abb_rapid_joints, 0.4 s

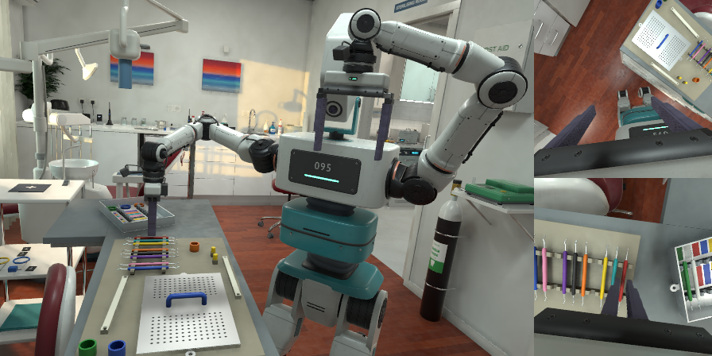R joints 53 109 -63 118 -84 77 56, 282 -503 45, 1 0 -100, -70 -71 0, 14. L joints 156 27 -103 95 -31 104 -112, 287 104 400, 0 0 -100, 0 -100 0, 128. Torso joints 368. Base. Camera 1075 347 497, -85 -48 -21, -50 86 9
T_ROB_R: MoveAbsJ [53.3,108.6,-63.5,117.9,-84.3,76.9,56.1], vmax, fine, tool0;
T_ROB_R: g_MoveTo 14.4;
T_ROB_L: MoveAbsJ [155.7,27.3,-103.3,95.0,-30.7,103.9,-111.8], vmax, fine, tool0;
T_ROB_L: g_MoveTo 128.0;
Set_torso [367.8];
Set_base [0.0,0.0,0.0];

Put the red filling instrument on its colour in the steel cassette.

T_ROB_R: MoveAbsJ [51.9,107.9,-65.3,118.0,-86.2,74.4,56.9], vmax, fine, tool0;
